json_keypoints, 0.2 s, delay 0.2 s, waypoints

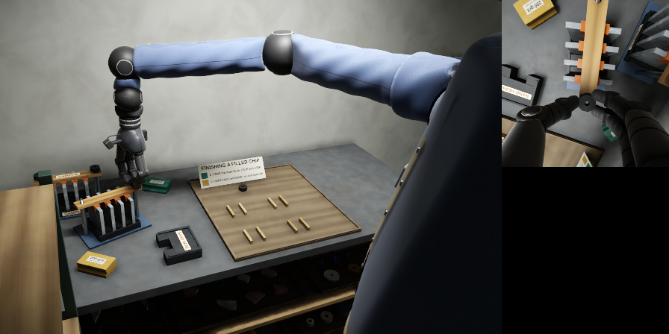R 938 -219 997, 1 1 -100, 95 -30 0, 19, tips 0 -21 176, 15 20 178, -15 21 178. Camera 97 611 1654, 41 -78 -46, -87 -49 5
{"arm": {"points": [937.0, -220.0, 1116.7, 919.3, -213.2, 996.7, 956.1, -224.9, 996.8], "thumb": [0.0, -20.9, 176.1], "index": [15.2, 19.8, 177.7], "middle": [-15.2, 20.6, 178.0]}}

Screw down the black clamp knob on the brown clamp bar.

{"arm": {"points": [936.2, -222.6, 1116.7, 917.3, -215.8, 996.6, 956.6, -228.1, 996.8], "thumb": [0.0, -22.0, 176.1], "index": [15.2, 21.9, 177.8], "middle": [-15.2, 22.7, 178.1]}}
